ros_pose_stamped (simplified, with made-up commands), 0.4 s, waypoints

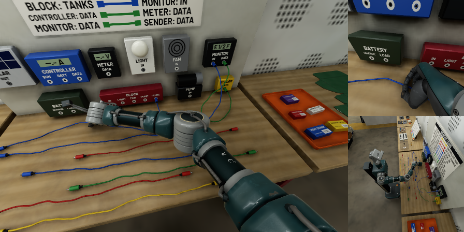R 669 256 9, 9 53 -84, 99 -16 1, 0, tips 18 38 108, 19 50 109, 7 46 62, -10 44 55, -22 42 50. Base. Head -12 45. Camera 134 -17 522, 69 -15 -71, -21 -98 0
pose: {position: {x: 0.6692, y: 0.2558, z: 0.0095}, orientation: {x: -0.731, y: -0.621, z: -0.217, w: 0.180}}
gripper: {position: 0.0000}
thumb: {thumb_x: 0.0179, thumb_y: 0.0380, thumb_z: 0.1077}
index: {index_x: 0.0193, index_y: 0.0501, index_z: 0.1088}
middle: {middle_x: 0.0066, middle_y: 0.0456, middle_z: 0.0623}
ring: {ring_x: -0.0098, ring_y: 0.0436, ring_z: 0.0555}
little: {little_x: -0.0223, little_y: 0.0423, little_z: 0.0504}
base: {forward: 0.0000, left: 0.0000, turn_left: 0.000}
head: {pan: -0.210, tilt: 0.784}

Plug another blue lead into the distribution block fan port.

pose: {position: {x: 0.6731, y: 0.2707, z: 0.0115}, orientation: {x: -0.786, y: -0.510, z: -0.298, w: 0.183}}
thumb: {thumb_x: 0.0189, thumb_y: 0.0523, thumb_z: 0.0985}
index: {index_x: 0.0222, index_y: 0.0369, index_z: 0.0987}
middle: {middle_x: 0.0066, middle_y: 0.0456, middle_z: 0.0625}
ring: {ring_x: -0.0099, ring_y: 0.0436, ring_z: 0.0559}
little: {little_x: -0.0214, little_y: 0.0413, little_z: 0.0507}
base: {forward: 0.0006, left: 0.0000, turn_left: -0.001}
head: {pan: -0.211, tilt: 0.780}
